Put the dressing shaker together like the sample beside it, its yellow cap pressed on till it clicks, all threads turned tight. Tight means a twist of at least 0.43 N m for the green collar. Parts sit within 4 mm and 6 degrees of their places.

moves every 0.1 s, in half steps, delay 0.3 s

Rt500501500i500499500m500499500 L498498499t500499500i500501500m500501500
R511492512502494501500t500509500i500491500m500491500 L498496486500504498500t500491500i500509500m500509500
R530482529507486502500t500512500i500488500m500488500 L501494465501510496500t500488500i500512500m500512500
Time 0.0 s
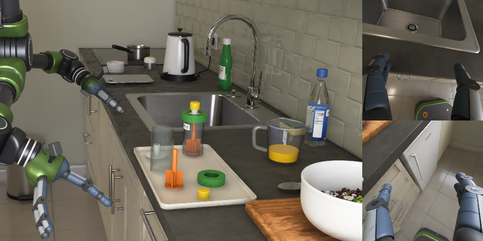C516 R451616482561563451434506425126t500425646i512574647m488574647e394552576 L447616694574566513526490404126t500575645i512426647m488426647e349558640

R553470553514476505500t500511500i500489500m500489500 L503492439502516493500t500489500i500511500m500511500
R568460573518468508500t500510499i500490499m500490499 L503488415504522491500t500489500i500511500m500511500
R575454590521462509500t500511500i500489500m500489500 L505488398505526486500t500489500i500511500m500511500
R576450602523460509500t500511500i500489500m500489500 L505486389506528484500t500489500i500511500m500511500
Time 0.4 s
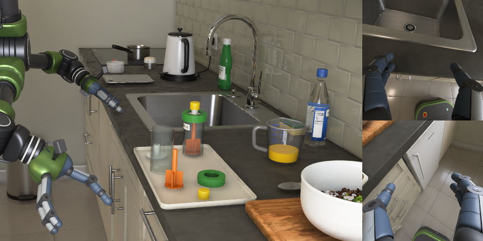C516 R454615485562564455437507423111t500435646i512563647m488563647e393552576 L447616691575565511523490403112t500565646i512436647m488436647e348558639

R571446610521460511500t500512500i500488500m500488500 L506488385508526482500t500496500i500503500m500503500
R568444613519458512500t500511500i500489500m500489500 L508488385509526479500t500483500i500513500m500513500
R566442613516458513500t500511500i500489500m500489500 L510488384509526477500t500498500i500502500m500502500
R564440614513456511500t500511500i500488500m500488500 L510488384510524475500t500484498i500513499m500513499
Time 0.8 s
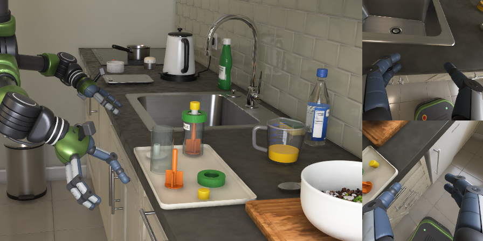C516 R466608500565571475452513413086t500448646i512551647m488551647e385552574 L449614676580560503509492401087t500553646i512449647m488449647e343557635

R562438614509454512500t500512500i500488500m500488500 L510488384510522473500t500505499i500498499m500498499
R560436615505454513500t500512500i500488500m500488500 L509490382508520473500i500497500m500497500
R560434615499454513500t500512500i500488500m500488500 L510490384507518471500
R560434615495454514500t500513500i500487500m500487500 L508492385507516471500
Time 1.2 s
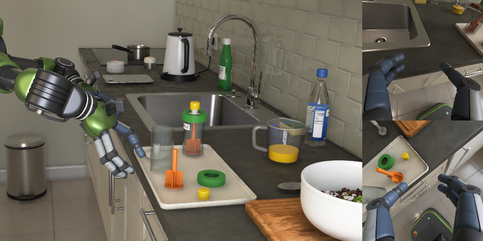C516 R477599518563577496472518406059t500461646i512537647m488537647e378553567 L451612657587549494495497400067t500541645i512457647m488457647e336556633

R561434617491456513500t500507500i500495500m500495500 L505492383505514472500
R561432617488458511500t500511497i500491498m500491498 L503494384504512474500
R561436619486462510500t500505500i500495500m500495500 L501496384500510477500
R560440621482466509500t500510497i500492498m500492498 L501496384498508478500
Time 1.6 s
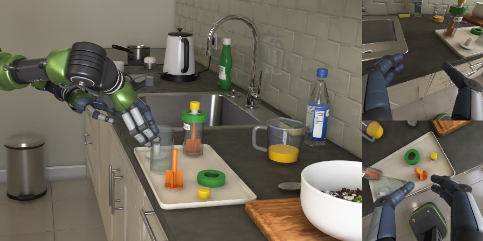C516 R487589537556582510495516401029t500476646i512523647m488523647e378555556 L453610638593536488486503401080t500549645i512453647m488453647e330555636

R560458623480476511500t500520491i500483494m500483494 L501496384495506481500
R560484621481488513500t500504499i500497499m500497499 L504498387492504485500
R548518599485500514500t500492503i500504502m500504502 L503498398490504492500
R531548564491512515500 L503498415489502497500
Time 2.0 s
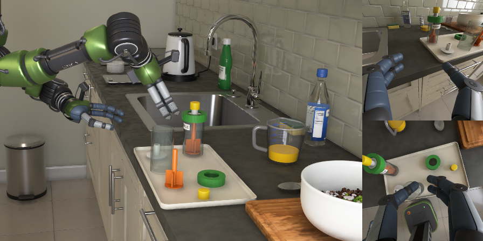C516 R496579555548587513514507401012t500486644i512515646m488515646e389558546 L453609619596523483482506402080t500549645i512452647m488452647e327555643

R514552531495514512500 L499498440
L497498466
hold
hold
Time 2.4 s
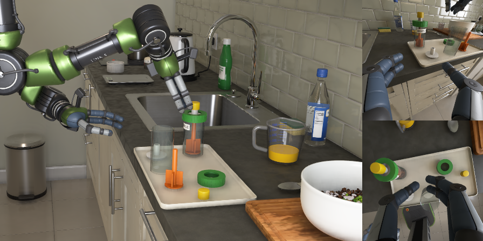C516 R504583570541591506513500401014t500484645i512515646m488515646e401558544 L455608604597518481481502402080t500549645i512452647m488452647e331555650

hold
R498500500
hold
hold
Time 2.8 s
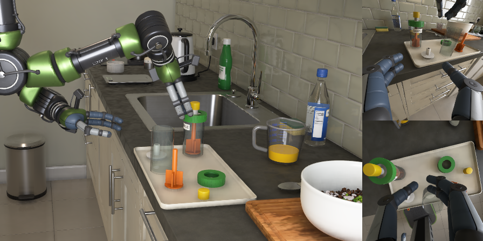C516 R504586571539592504510500401017t500482645i512516646m488516646e401558544 L454608600597518481480501402080t500549645i512452647m488452647e332556651

hold
R496498499 L496496499
hold
R496498499
hold
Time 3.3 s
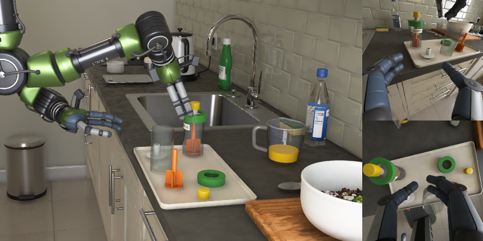C516 R504586571539592504510500401017t500482645i512516646m488516646e401558544 L454608601596518481480500402080t500549645i512452647m488452647e332556651

hold
B500500498
B501499488
B502498470
B502497454
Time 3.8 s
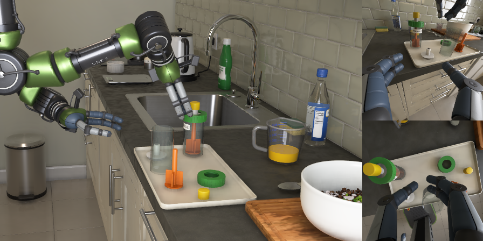C516 R504586571539592504510500401017t500482645i512516646m488516646e401558544 L454608601596518481480500402080t500549645i512452647m488452647e332556651

L501500498 B502496446
B503496449
B502497460
B501498479
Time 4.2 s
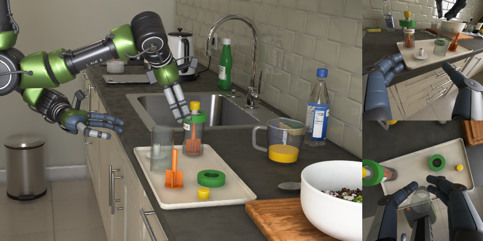C516 R503586559539592501503500400017t500482645i512516646m488516646e398558541 L456608593595518473473500404080t500549645i512452647m488452647e338556652

hold
L495498504497500499500
hold
hold
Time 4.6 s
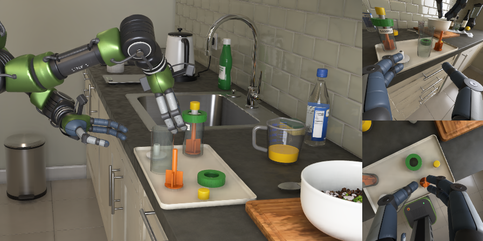C516 R500586540539592496491500400017t500482645i512516646m488516646e394558535 L458608579591518462461501408080t500549645i512452647m488452647e348556653

hold
hold
hold
hold
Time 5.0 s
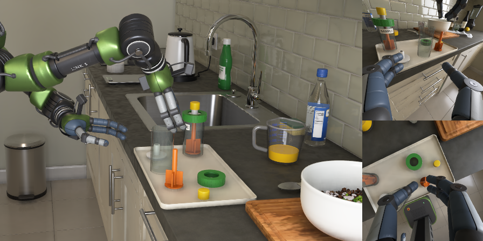C516 R500586541539592496491500400017t500482645i512516646m488516646e394558535 L457608580591517462462500408080t500549645i512452647m488452647e347556653

hold
R496514500
R492530497
R489542496500502500500
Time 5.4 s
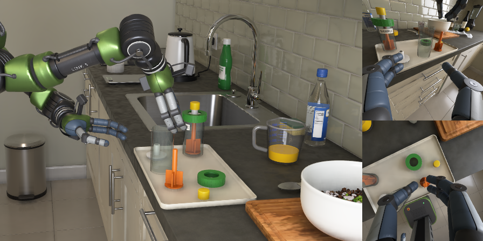C516 R500586541539592496491500400017t500482645i512516646m488516646e394558535 L457608580591517462462500408080t500549645i512452647m488452647e348556653

R489542496
R492530497
hold
hold
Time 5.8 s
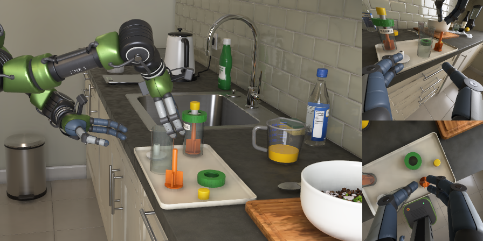C516 R499590541539592496491500400017t500482645i512516646m488516646e393558535 L457608580591517462462500408080t500549645i512452647m488452647e348556653

hold
hold
R496518502
R495534503
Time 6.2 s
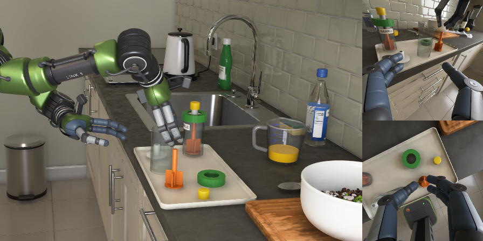C516 R499593540539592496490500400017t500482645i512516646m488516646e391558536 L457608580591517462462500408080t500549645i512452647m488452647e348556653

R495546503
R495544503t500503500i500496500m500496500
R496534502t500504500
Ri500495500m500495500
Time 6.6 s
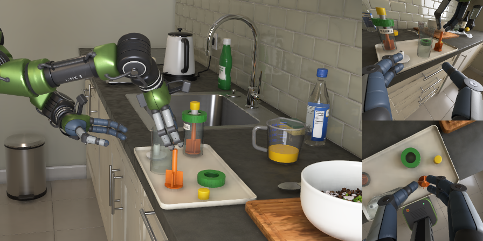C516 R499597541539592496490500400017t500482645i512516646m488516646e390558536 L457608580591517462462500408080t500549645i512452647m488452647e348556653

R498510501t500504500i500495500m500495500
Rt500504500i500495500m500495500
Rt500504500i500495500m500495500
Rt500499500i500495500m500499500
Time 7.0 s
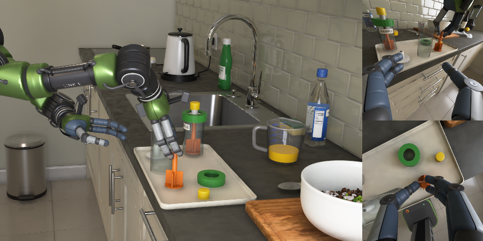C516 R498602541539592496490500400009t500486645i512512647m488512647e389558536 L457608580591517462462500408080t500549645i512452647m488452647e348556653

Rt500502499i500498499m500498499
hold
Rt500505499i500499499m500497499
R497494499i500498499
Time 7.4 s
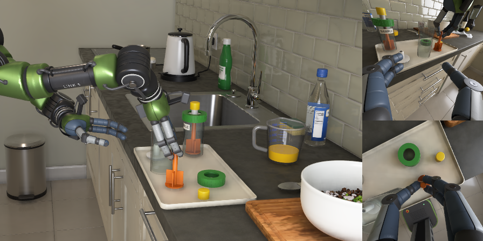C516 R498602541539592496490500400004t500487645i512508647m488509647e389558536 L457608580591517462462500408080t500549645i512452647m488452647e348556653

R497468499
R497438499t500503499
R498404501
R497382504
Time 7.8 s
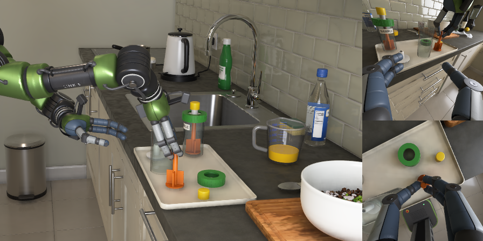C516 R498602541539592496490500400003t500489645i512509647m488509647e389558536 L457608580591517462462500408080t500549645i512452647m488452647e348556653

R494370512501498502500
R489368523499498503500
R481382549498498505500
R472402576496498506500
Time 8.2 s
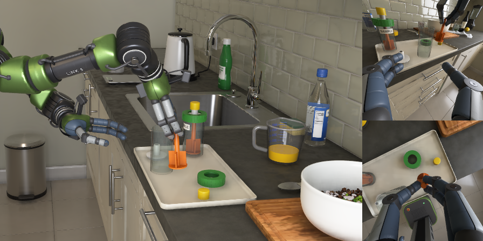C516 R498587541539592496490500400003t500489645i512509647m488508647e391558535 L457608580591517462462500408080t500549645i512452647m488452647e348556653

R463438600495496509500
R460472610495496509500
R464504597495496509500
R473522573
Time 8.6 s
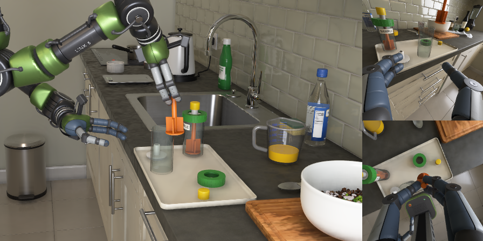C516 R496570549537593495491498400003t500489645i512509647m488508647e397558535 L457608580591517462462500408080t500549645i512452647m488452647e348556653

R482524542500498504500
hold
hold
hold
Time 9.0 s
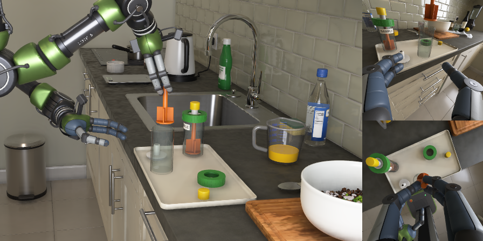C516 R491570564533594493493495400003t500489645i512509647m488508647e397558536 L457608580591517462462500408080t500549645i512452647m488452647e348556653

hold
hold
R499502498503500501500
R500508496506500504500
R500518496
